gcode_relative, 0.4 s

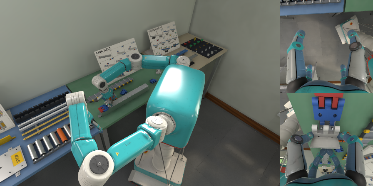R 444 13 99, -15 -30 -94, 37 -90 22, 39, tips 0 -46 123, 41 0 123, 0 6 114, -5 0 114. L 368 363 251, 0 0 -100, 27 -96 0, 126, tips 0 73 123, 73 0 123, 0 -73 123, -73 0 123. Base. Camera -35 682 951, 26 -67 -70, -92 -39 2

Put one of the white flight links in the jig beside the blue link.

T1 G91 G1 X2.0 Y-0.7 Z-9.3 A2.8 B-1.1 C0.8 S23.7
